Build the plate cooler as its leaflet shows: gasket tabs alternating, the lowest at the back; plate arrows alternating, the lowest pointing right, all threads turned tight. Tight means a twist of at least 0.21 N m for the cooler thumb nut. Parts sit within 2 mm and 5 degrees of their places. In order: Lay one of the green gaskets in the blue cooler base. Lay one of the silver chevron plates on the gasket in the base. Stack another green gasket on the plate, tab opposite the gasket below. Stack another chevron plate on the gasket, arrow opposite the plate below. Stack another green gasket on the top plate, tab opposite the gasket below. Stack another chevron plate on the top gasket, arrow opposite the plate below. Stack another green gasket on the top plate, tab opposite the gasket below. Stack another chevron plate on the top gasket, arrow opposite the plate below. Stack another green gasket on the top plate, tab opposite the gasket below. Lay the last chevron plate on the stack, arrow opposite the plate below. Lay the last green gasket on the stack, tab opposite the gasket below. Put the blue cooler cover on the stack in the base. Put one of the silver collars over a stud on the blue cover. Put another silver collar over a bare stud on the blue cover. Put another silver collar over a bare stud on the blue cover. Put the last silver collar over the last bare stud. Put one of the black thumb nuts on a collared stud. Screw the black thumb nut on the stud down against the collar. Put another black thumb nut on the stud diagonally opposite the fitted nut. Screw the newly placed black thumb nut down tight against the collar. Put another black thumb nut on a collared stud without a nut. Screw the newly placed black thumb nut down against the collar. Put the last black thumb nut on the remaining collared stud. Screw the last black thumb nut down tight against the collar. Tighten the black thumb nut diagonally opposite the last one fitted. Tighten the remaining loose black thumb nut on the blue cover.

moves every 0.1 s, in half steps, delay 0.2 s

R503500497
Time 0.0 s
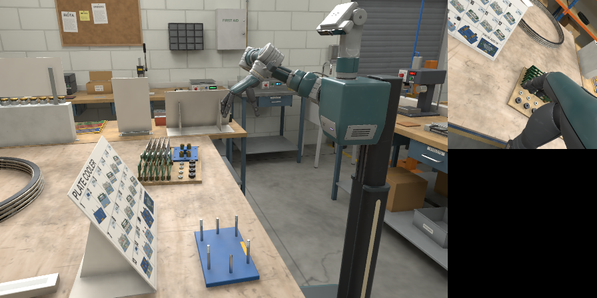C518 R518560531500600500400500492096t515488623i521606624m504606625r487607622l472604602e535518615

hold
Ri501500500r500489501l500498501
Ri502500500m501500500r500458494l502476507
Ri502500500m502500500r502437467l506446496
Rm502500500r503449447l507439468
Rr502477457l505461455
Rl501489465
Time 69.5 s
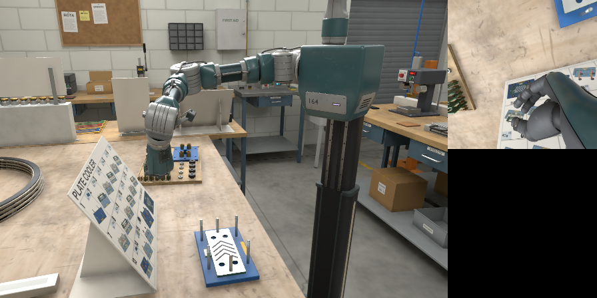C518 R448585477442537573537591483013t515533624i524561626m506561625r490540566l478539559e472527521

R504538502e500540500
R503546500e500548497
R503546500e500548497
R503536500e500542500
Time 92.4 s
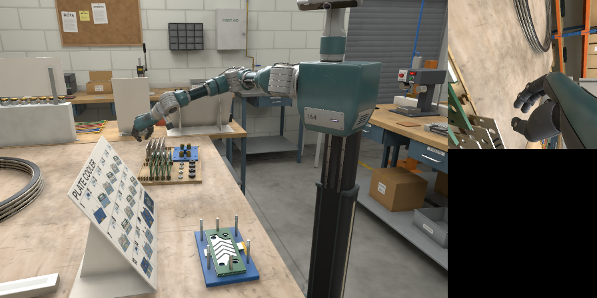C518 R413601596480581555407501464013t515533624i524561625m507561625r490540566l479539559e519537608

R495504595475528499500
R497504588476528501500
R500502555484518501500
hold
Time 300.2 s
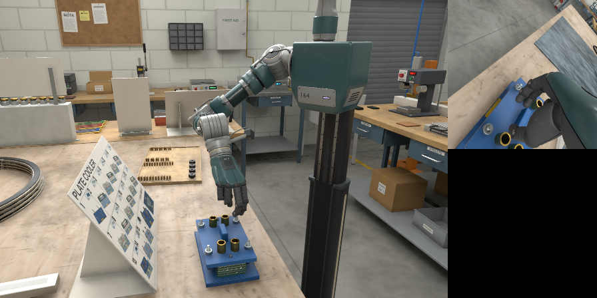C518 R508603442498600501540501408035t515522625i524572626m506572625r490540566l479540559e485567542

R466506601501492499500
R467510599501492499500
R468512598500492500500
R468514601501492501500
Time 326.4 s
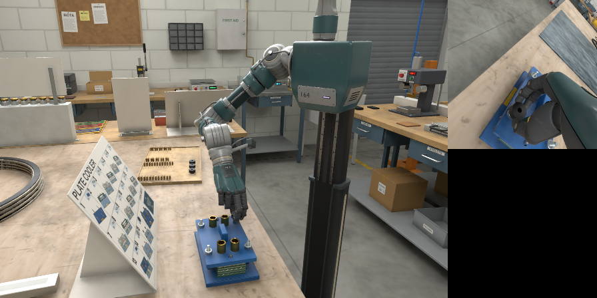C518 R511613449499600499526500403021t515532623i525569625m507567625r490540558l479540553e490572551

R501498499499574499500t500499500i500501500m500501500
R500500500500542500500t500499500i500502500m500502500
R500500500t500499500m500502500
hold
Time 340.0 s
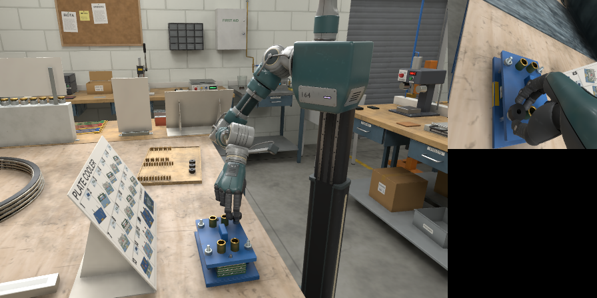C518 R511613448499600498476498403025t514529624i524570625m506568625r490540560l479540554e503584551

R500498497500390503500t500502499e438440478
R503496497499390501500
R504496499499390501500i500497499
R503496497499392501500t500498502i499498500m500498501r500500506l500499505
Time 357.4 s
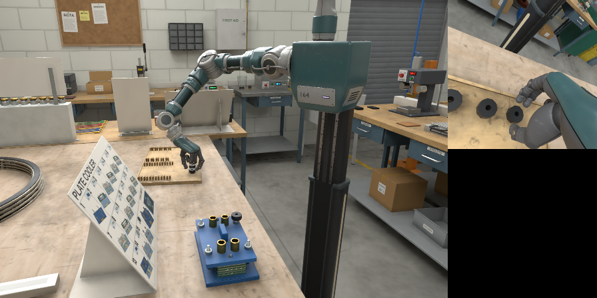C518 R469625568500600499597500478035t515522624i524572625m507572625r491540566l479539560e491521604

hold
R503498500
Rt500504500i500495500m500496500
hold
Ri500495500m500496500
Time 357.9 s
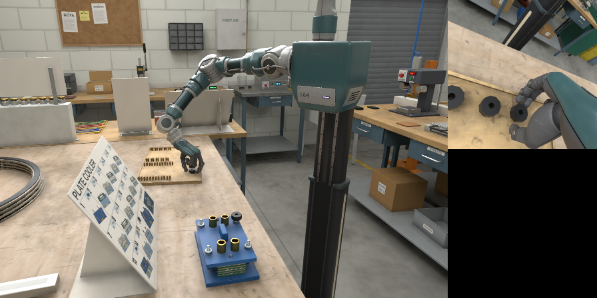C518 R469627567500600499598500478035t514522624i524572625m507572625r491540566l479539560e492525605

Rt500503500i500495500m500496500
Ri500495500m500496500
Rt500500501i500499500m500496501
Rt500498500m500496500
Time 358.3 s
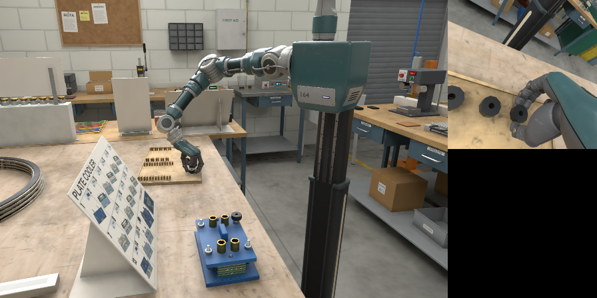C518 R469628567500600499598500478026t515526624i524566626m507567625r491540566l479539560e492525605

Rt501503499i500497499m499500499r500500499
Rt501506499i500496499m499500499r500500498l500500498
Rr500500497
R503494500m500499500r500500497l501500497
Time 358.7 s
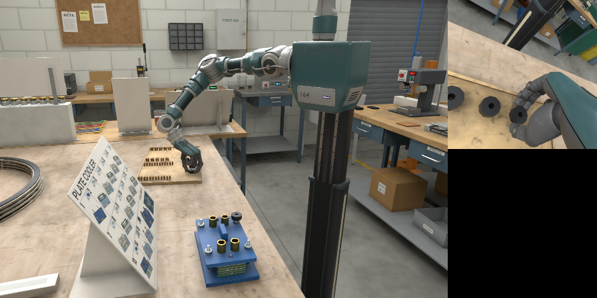C518 R469627567500600499598500478025t515524624i524565625m507564625r491540566l479539560e492525605

R503484500t500504500
R503464500t500503499r499501498l500501498
R503438497
R503438497
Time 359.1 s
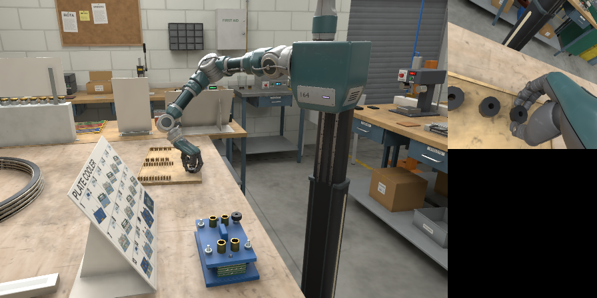C518 R469626567500600500598500478024t515526624i524564625m506565625r491540563l479539557e491524605

R504464499
hold
hold
hold
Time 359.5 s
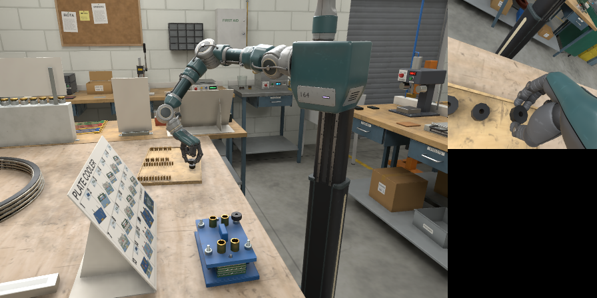C518 R469616567500600500597500478024t515526624i524564625m506565625r490541562l478540556e489510602

hold
R510490458500504500500
R517482416500510500500t500505499r500501499l501500499
R520476393500512500500
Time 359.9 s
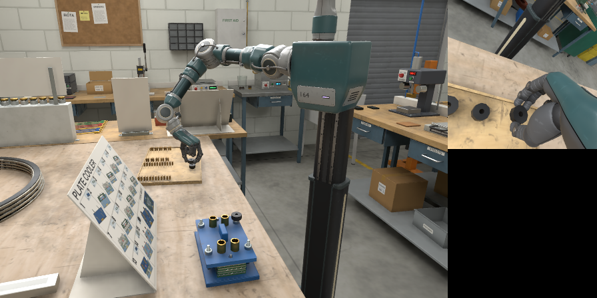C518 R469616567500600499597500478024t515526624i524564625m506565625r490541562l478540556e489510602

R520476396500512500500m500498499r500501499
R520478396500512500500i499497499r500500499
R520478396500512500500
R519478394500512500500
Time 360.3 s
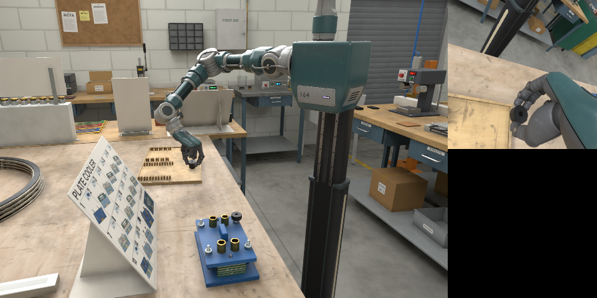C518 R472613548500600500596500471024t514526624i524564625m506565625r490541561l479540555e491521604

R519478394500510500500l500500499
R519480394500510500500
R520480396500510500500r500501499
R520482396499510499500
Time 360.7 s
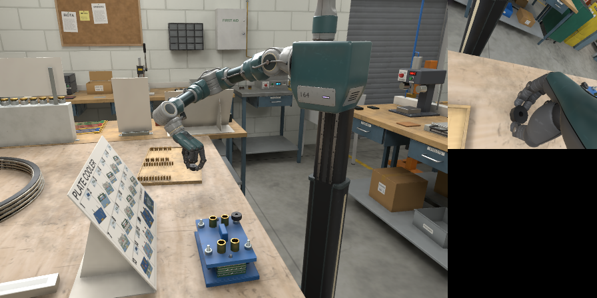C518 R475608526500600500593501463023t514526624i524564625m506565625r490541560l479540554e491542599

R522482395497510500500
R520482396499510501500
R520482396500510500500
R520484396500510500500
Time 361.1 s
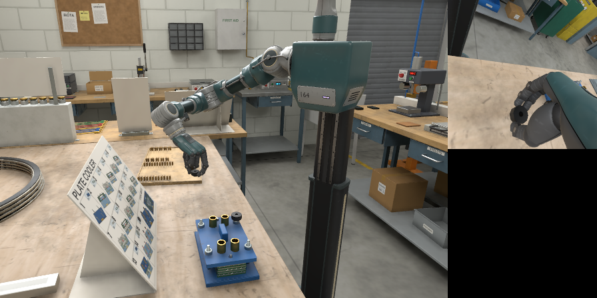C518 R479605504500600500590500457023t514526624i524564625m506565625r490542559l479540554e488556584

R522484395500510500500
R522486395499510501500
R522488395499510501500
R520490396500510500500
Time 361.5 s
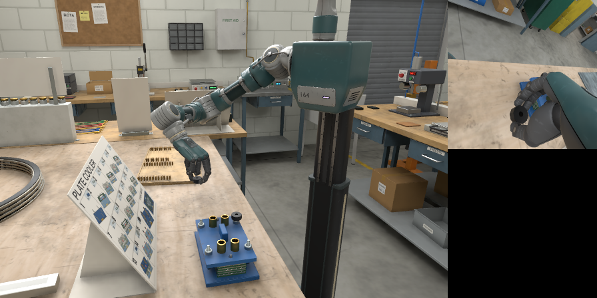C518 R482602482499600501587501450023t514526624i524564625m506565625r490542559l479540554e486564566

R519490394500510500500
R519492394499510501500
R522496395499510501500
R522500395499512501500
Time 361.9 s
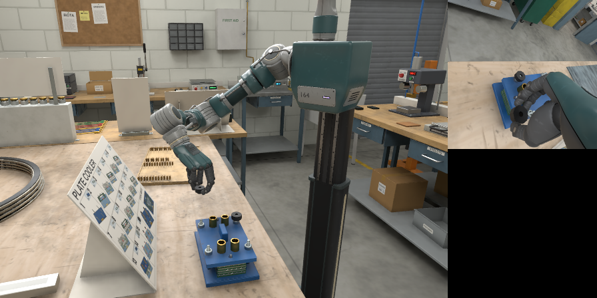C518 R486600460499600501583501444023t514526624i524564625m506565625r490542559l479540554e485567546

R522502395499512501500
R520504396499512501500
R520508396500512500500
R519514400500512500500
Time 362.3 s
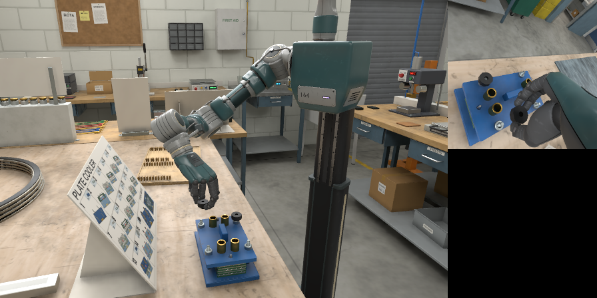C518 R490600435499600501578502437023t514526624i524564625m506565625r490542559l479540554e489566522

R518520411499510501500
R512524442
R507524472499504501500
R502516493
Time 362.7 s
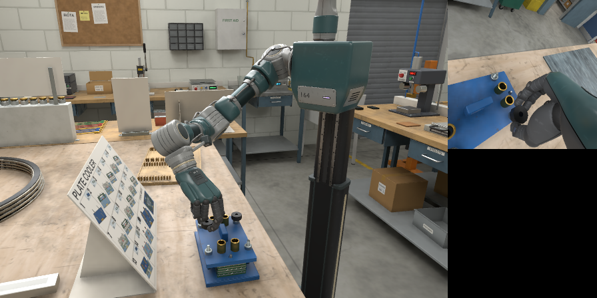C518 R493603417499600502573502432023t514526624i524564625m506565625r490542559l479540554e494563508

hold
hold
hold
R503508500
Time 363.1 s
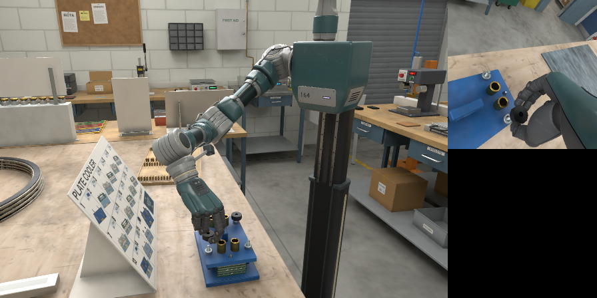C518 R493607414498600502572502430023t514526624i524564625m506565625r490542559l479540554e496563505

R501514499
R501516499
R501512499
R503510500
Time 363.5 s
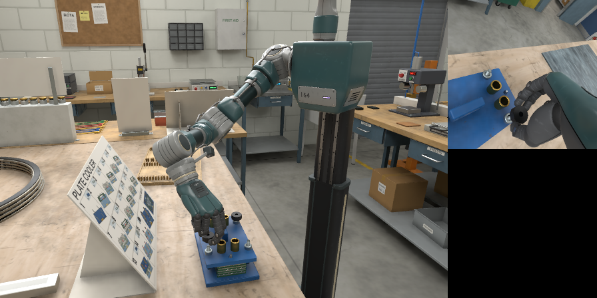C518 R493608414498600501572502430023t514526624i524564625m506565625r490542559l479540554e496563505

R503508503
R503506503
hold
R503502500
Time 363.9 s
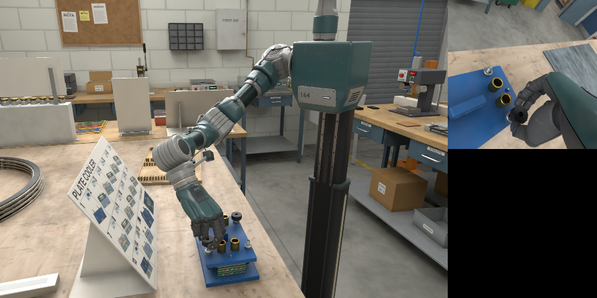C518 R493611413498600501572502430023t514526624i524564625m506565625r490542559l479540554e497564505

hold
hold
R504508502t501510498i499495499m500497499r500500499l500501499
R504512502500504500500t501511498i499494499m500496499r500500498
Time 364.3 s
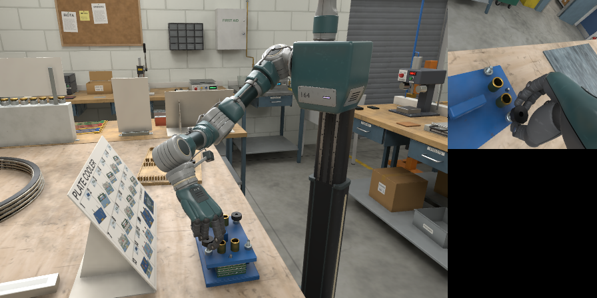C518 R493611413498600501572502430023t514526624i524563625m506565625r490542559l479540554e497564505

R504512502500526500500r500501498l500501498
R503506500500552500500r500501498
R500498500500578500500i499493498
R500496500500594500500m500495498
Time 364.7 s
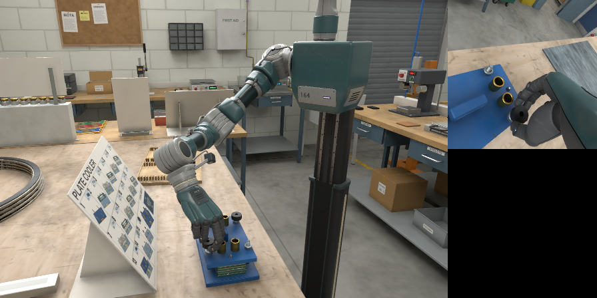C518 R493613413499600501567502426022t514527624i524564626m506565625r490542558l478541552e497565507

R500496500500604500500
R499498499499608501500
R499498499499606501500
R499500501500600500500t500507498i498494498m500496498
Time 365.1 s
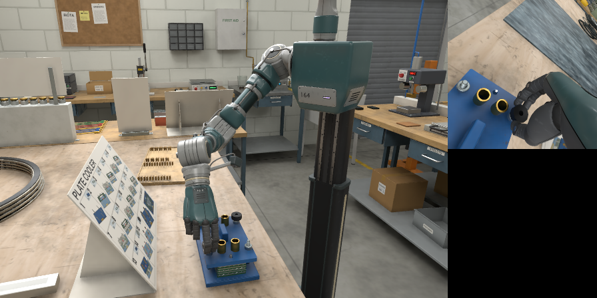C518 R493613413499600502510502401022t514528624i524564626m506566625r490543557l478541551e499574516

R497500500500584500500t500503500i499498500m500499500
R499500501500564503500t499500500i500501500m500501500
R499498501500536503500t500499500i500502500m500502500
Ri500503500m500503500
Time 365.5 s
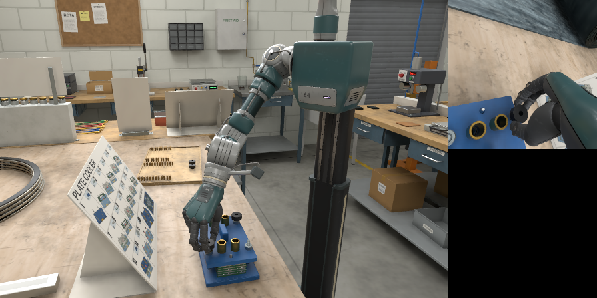C518 R493613413500600501444501417023t515527624i524564626m506565625r490543557l478541551e509581514

Rt500499500i500503500m500503501
Rt499499499m500502500
hold
Rm500501500
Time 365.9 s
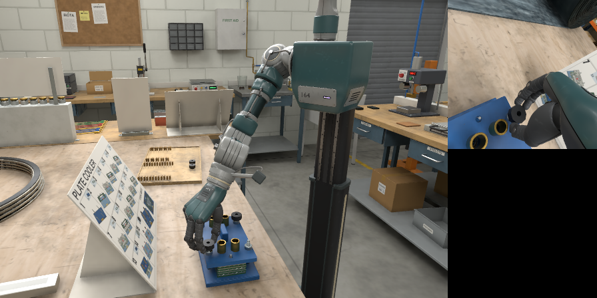C518 R492612413499600501431500427028t515524625i524567626m506568625r490543557l478541551e512582512

R506500500
hold
Ri500501500r500500501l500500501
Rt501501501i500502500r500500503
Rr500498506l501498505
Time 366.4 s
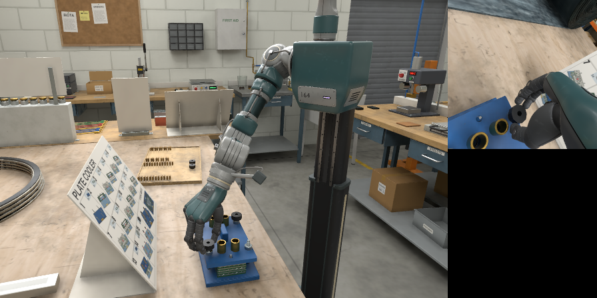C518 R492612413499600501432500427031t514523624i524569626m506569625r490543557l478541552e512582512

Rr500499504l500499504
R504498502500486500500r500500503l500499502
R504498502500460500500r500500502l500500502
R503496503500432500500
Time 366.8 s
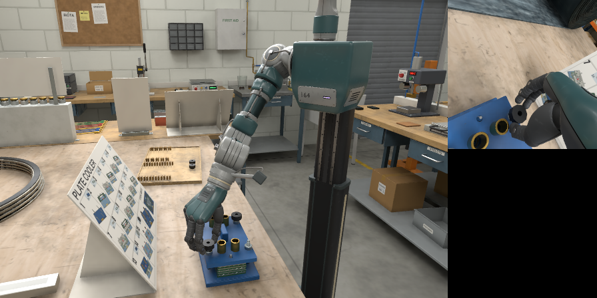C518 R492612413499600501432500426031t515524625i524570626m506569625r490541562l478540556e512582512

R501496504500410500500r500500502
R500496503499398501500r500500502l500500502
R500498500499396501500
R500498497499396499500r500499501
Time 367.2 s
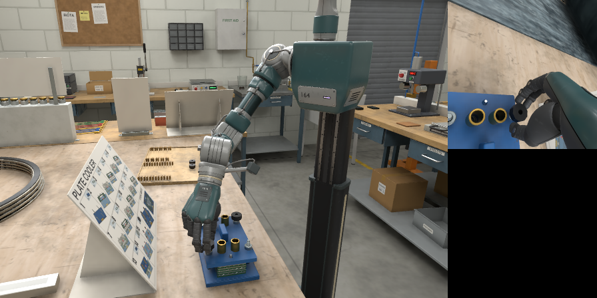C518 R493613414498600502478501403031t515524625i524570626m506569625r490542564l478540557e505579517

R502500496499394499500l501500501
R503498497499398499500t500505500i499493500m500495500r500499501l501499501
R504498499499412499500
R504498499500444500500t500505500m500495500
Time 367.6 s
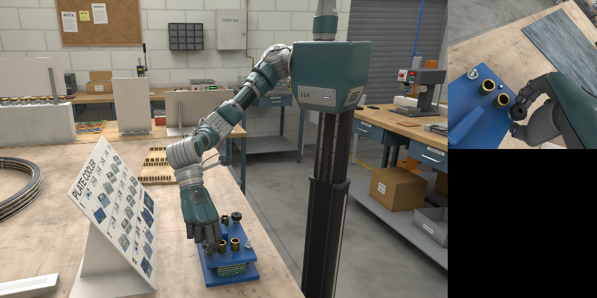C518 R492613414498600501550502413030t515524625i524570626m506569625r490541565l479540559e496569513

R503498503500500500500t500504499i500496498m500499499r500500499l500500499
R501498504500552500500t501513496i499494497m500497498r500500497l500500498
R503498506500584500500t501517494i499492497m499495497l501500497
R503496503500598500500t503516495i499490497m499493497r500500497
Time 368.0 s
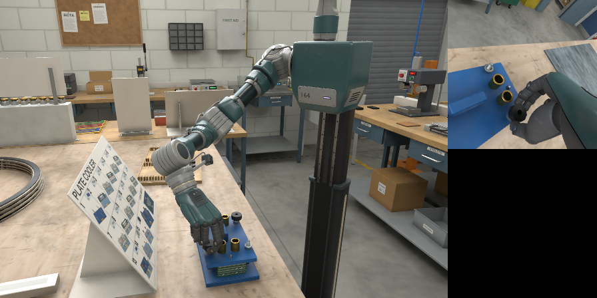C518 R492613413499600501568502427022t514528625i524566626m506565625r490540566l479539559e496563505

R504496502500604500500t504519493i498487496m499490496r500500497l501501497e520546545
R506494500499606501500t505520493i498486496
R507494502499606501500t505521493i497484496m500489496r500500497l500500498
R507494502499606501500t504516495i498488497m500492497l500500499
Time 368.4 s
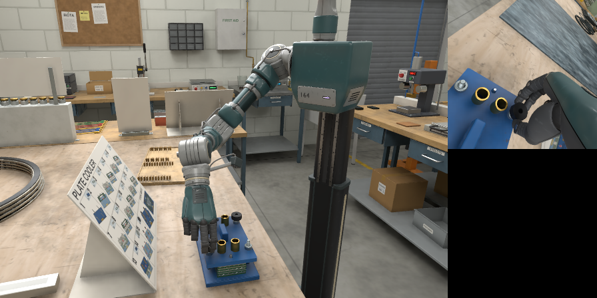C518 R492613414499600502506502400019t514531623i524567625m506564624r490540562l479539556e497572517

R507496499499594501500t501506499i499496499m500497499r500500501
R507496499499572501500t499500500i500500499m500501500l500500501
R506496500500518500500t500499500i500502500m500502500
R501496499500464500500t501498500i500502500m500502500
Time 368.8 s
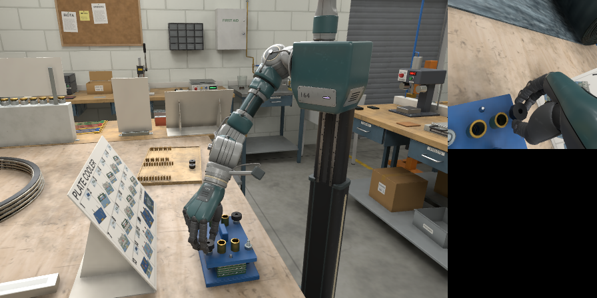C518 R493613414499600501441500419021t513530624i524567626m506565625r491540561l479540554e507580516

R499496499500422500500t501498500i500502500m500501500
R499496499499402501500m500501500
R500498497499396501500
R502498496499394501500
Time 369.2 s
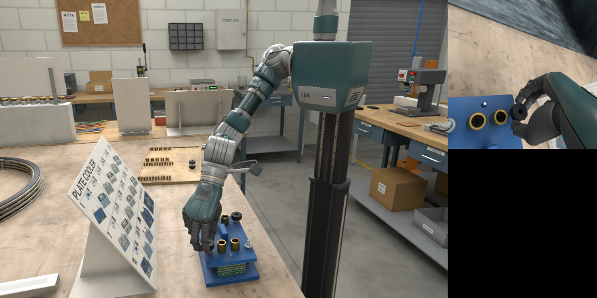C518 R493613414499600501468501405026t514528624i524570626m506568625r491540562l479539555e505579517

R502498496500396500500t500499500i500499500
R500500497500398500500t501500501i500498500m501500501r499500504l500500504
R501500499499406499500t501503501i500494500m501496501
R506498500499420499500t501503500
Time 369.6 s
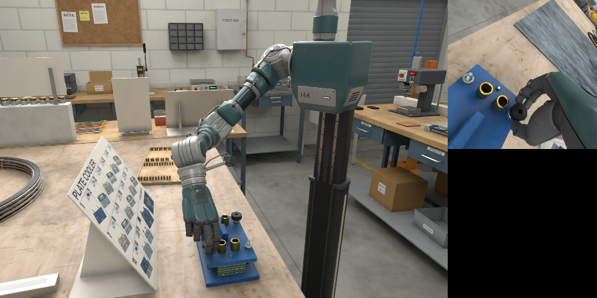C518 R492613414498600502541502409027t514527624i524570626m506568625r491540562l479539556e495569515

R506498500499466499500t501502499i500498499m500499499
R504498502500522500500t501511497i499495499m500496498r500500499l500500499
R501498504501568501500t502519494i499493497m499493496r500500497l501500497
R503496503500592500500t502517495
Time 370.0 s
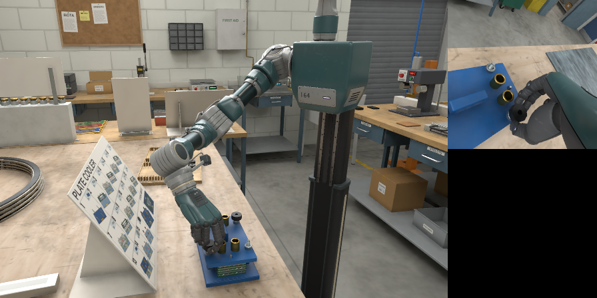C518 R492613413499600501573501432024t515527625i524567625m506565625r490540566l478539559e496562504

R506496503500600500500t503517495i498490497m500492497r500500497l501501497e517552553
R507494502500604500500t503519494i498489497m500491496r500500497
R506494500500606500500t504522492i498487496m500489495l500500498
R507496502499608501500r500501497l500500498
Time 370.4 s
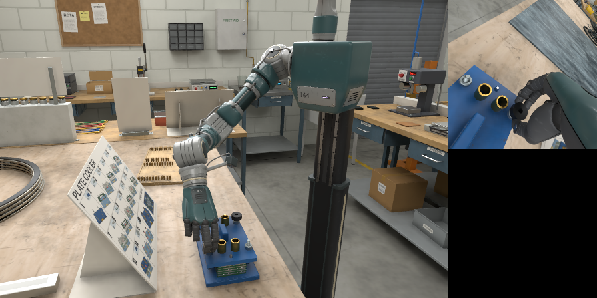C518 R492613414499600502518502402020t514531624i524567625m506565625r490540562l479540556e496570516

R508494500499602501500t502513496i499493498m500494498r500500499l500500499
R507494499499588501500t500501500i500499500m500499500r500500501l500500501
R507494499499550501500t500499500i500501500m500501500
R504496499500494503500t500498500i500502500m500501500
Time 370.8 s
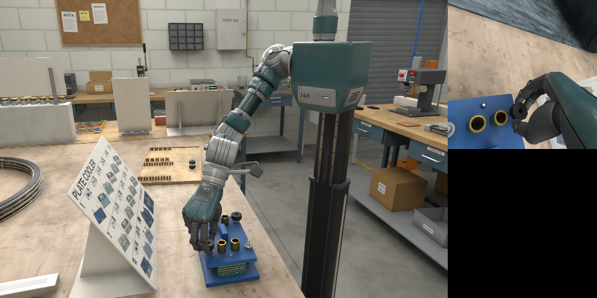C518 R493613414499600501447500415021t514531624i524567625m506565625r490540560l478540554e505579517

R501496499501444501500t501498500i500502500m500502500
R499498499501412501500t501498500i500502500
R499498499500398500500
R499498499500394500500i500499500
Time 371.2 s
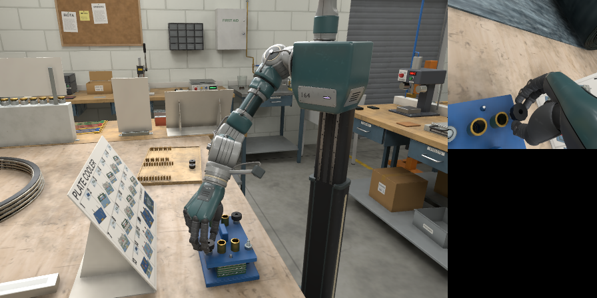C518 R493612414498600501458500409026t514528624i524570625m506568625r490540561l478540555e506580516

R500498497500394500500
R500500497500396500500t500498500r500500501l501500501
R503500497499400499500t501502500i500498500m500497500r500500505l501499504
R504500499499412499500t501504500i500496500m500495500
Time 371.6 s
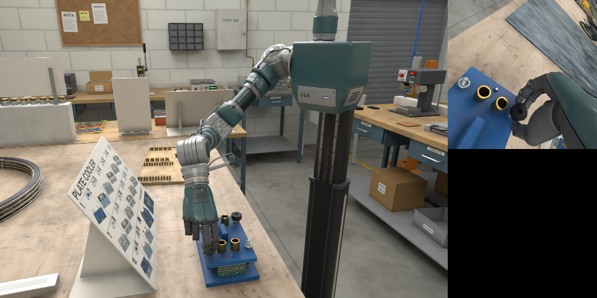C518 R492613414498600502531502405027t514527624i524569625m506569625r490540561l478540555e496571516

R504498499499436499500i499500500m500495500
R503498500500490500500t500506499i499498500m500498499
R503498503500542500500t500516495i499494498m500495497r500500497l500501498
R501498504500578500500t501525491i499488497m500491496l501500497
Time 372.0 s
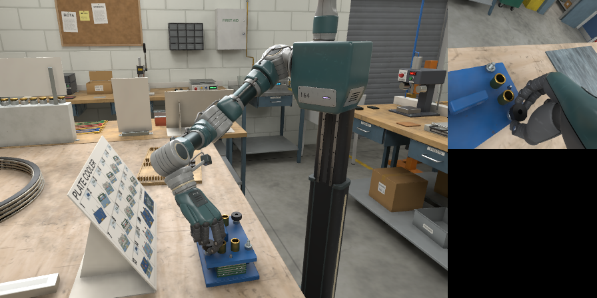C518 R492613413499600501575501434025t516527625i524568625m506565626r490540566l479539559e495562505

R503496503500594500500m499490496r500500497l501500497e507548560
R506496500500602500500t503523492i498487496m499487495r500500497l501500498e524552546
R506496500499606501500l500500498
R506496500499606501500t504522492r500500497l500500498
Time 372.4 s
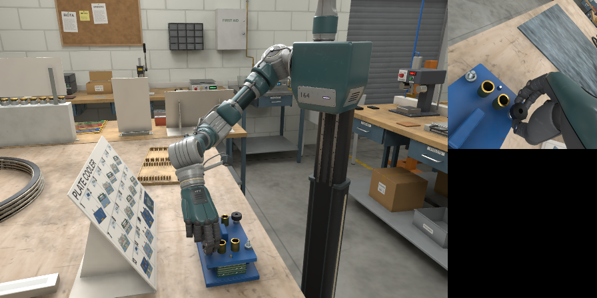C518 R492613414499600502528502404021t514531623i525567625m506566625r490540563l479539556e495569515

R506496500500606500500t504519493i498489497m500490496
R506496500500596500500t501508498i499496499m500496499r500501500
R506496500500578500500t500499500i500501500m500501500r500500502l500500501
R506496500501528501500i500501500
